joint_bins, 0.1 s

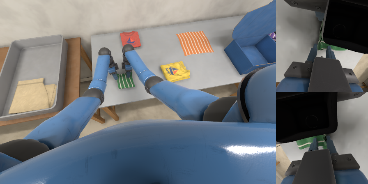R joints -16 38 51 9 -96 -74, 586 -32 825, -17 12 -98, 99 1 -17, 31. L joints -13 36 53 9 -97 -76, 589 65 824, -17 -12 -98, -98 0 17, 32. Torso joints 692. Base. Camera 88 -12 1594, 39 -8 -92, -20 -98 0

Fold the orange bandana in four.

128 128 127 128 128 128 108 128 128 128 128 128 128 107 128 128 128 128
